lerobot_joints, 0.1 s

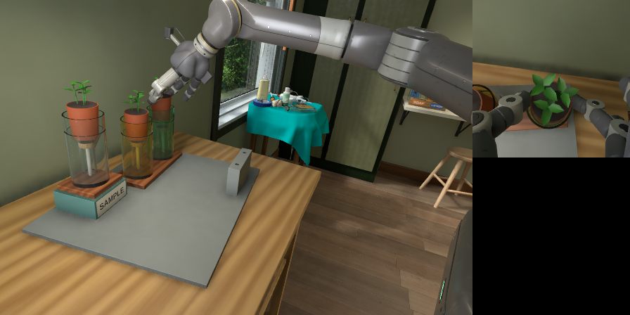R joints 52 82 92 74 -103 64 76, 872 -99 206, 60 22 -76, 34 -94 0, 51, tips 0 -39 176, 30 98 174, 0 36 178, -30 98 175. Torso joints 745. Camera 211 411 413, 55 -73 -42, -77 -64 10
{"j1.pos": 51.7, "j2.pos": 82.3, "j3.pos": 92.4, "j4.pos": 74.1, "j5.pos": -102.6, "j6.pos": 63.6, "j7.pos": 76.1, "grip.pos": 34, "thumb_x.pos": 0.0, "thumb_y.pos": -38.7, "thumb_z.pos": 175.8, "index_x.pos": 30.3, "index_y.pos": 98.0, "index_z.pos": 174.3, "middle_x.pos": 0.0, "middle_y.pos": 35.7, "middle_z.pos": 177.7, "ring_x.pos": -30.3, "ring_y.pos": 97.8, "ring_z.pos": 174.7, "t1.pos": 744.7}

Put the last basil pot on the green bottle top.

{"j1.pos": 51.9, "j2.pos": 82.9, "j3.pos": 91.9, "j4.pos": 74.6, "j5.pos": -102.8, "j6.pos": 62.7, "j7.pos": 76.6, "grip.pos": 24, "thumb_x.pos": 0.0, "thumb_y.pos": -33.3, "thumb_z.pos": 174.8, "index_x.pos": 30.3, "index_y.pos": 98.1, "index_z.pos": 174.3, "middle_x.pos": 0.0, "middle_y.pos": 27.8, "middle_z.pos": 175.9, "ring_x.pos": -30.3, "ring_y.pos": 97.9, "ring_z.pos": 174.6, "t1.pos": 744.7}
